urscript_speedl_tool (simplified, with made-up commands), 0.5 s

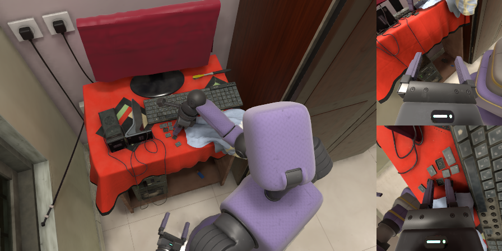R -27 1014 522, -39 91 -16, 8 21 98, 22. L -19 1069 202, 30 13 95, 85 42 -32, 68. Camera 1786, 2 88 47, 100 -2 0

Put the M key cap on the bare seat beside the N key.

right: speedl(in_tool([-0.009, 0.002, -0.014, 0.00, 0.01, 0.00]), a=5)
right: rq_move(171)
left: speedl(in_tool([0.000, 0.000, 0.000, 0.00, 0.00, 0.00]), a=5)
left: rq_move(0)
